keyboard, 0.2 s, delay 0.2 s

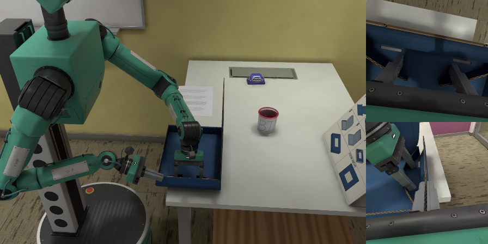R -107 959 956, 93 35 -11, -9 -7 -99, 2. L 2 1013 990, -4 94 -34, -100 0 9, 85. Base. Camera 1030, -1 59 81, 100 2 0

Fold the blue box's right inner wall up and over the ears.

R> d1 w11 k11 j1 x2 L> r2 w1
